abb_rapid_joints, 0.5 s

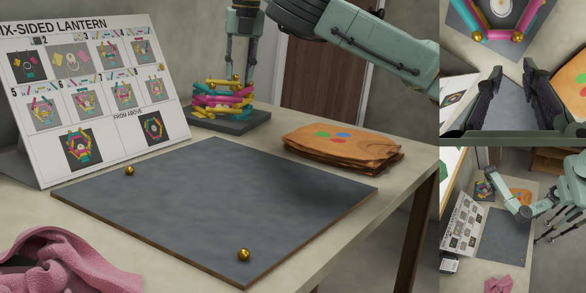R joints -37 110 82 97 69 95 3, 710 -133 148, 1 -1 -100, -92 -40 0, 32. Torso joints 599. Base. Camera 312 1091 415, 31 -89 -33, -93 -36 8
MoveAbsJ [-36.6,110.4,81.6,97.0,68.8,94.7,3.3], vmax, fine, tool0;
g_MoveTo 32.2;
Set_torso [599.0];
Set_base [0.0,0.0,0.0];

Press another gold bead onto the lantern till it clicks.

MoveAbsJ [-57.2,108.1,76.5,110.1,68.1,95.6,10.0], vmax, fine, tool0;
